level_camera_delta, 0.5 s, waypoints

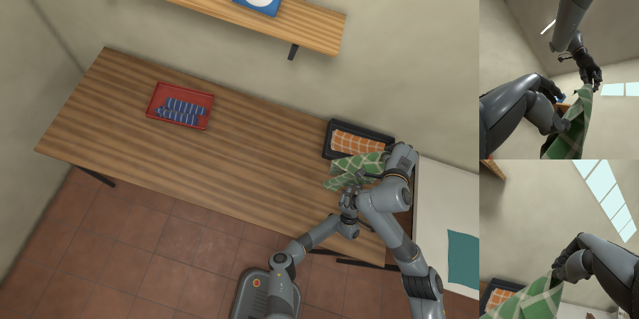R 561 659 282, 34 81 48, 47 -59 66, 0, tips 16 36 125, 24 49 124, 6 48 125, -14 42 56. L 544 830 202, 17 -43 89, 74 65 17, 45, tips 17 -16 124, 26 -78 125, 6 -78 125, -13 -41 67. Base. Camera 1146, 11 94 33, 99 -11 0

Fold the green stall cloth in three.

R500500500t502516495i499494498m500495498r500500500 L506495518500500500501t500500500i500500500m500500500r500500500 B500500500
